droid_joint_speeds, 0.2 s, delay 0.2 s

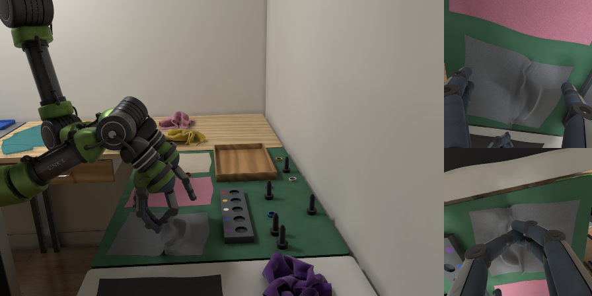R joints -6 -7 122 -8 -77 -169, 469 -199 65, 0 -1 -100, -99 11 0, 0, tips 0 -1 141, 12 -1 144, -12 -1 144. L joints -42 10 103 -29 -85 -137, 470 -62 65, 0 0 -100, 100 9 0, 126, tips 0 75 146, 12 -73 147, -12 -73 147. Torso joints 609. Base. Camera 586 -958 509, 4 94 -33, 100 -5 -2

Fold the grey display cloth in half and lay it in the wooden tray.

[-0.02, -0.02, -0.01, -0.01, 0.03, 0.02, 0.58, 0.000, -0.157, 0.027, 0.000, 0.156, 0.018, 0.000, 0.156, 0.018, 0.00, -0.01, -0.03, 0.00, 0.03, 0.02, 0.21, 0.000, -0.029, -0.004, 0.000, 0.033, -0.004, 0.000, 0.028, -0.004, 0.000, 0.000, 0.000, 0.00]
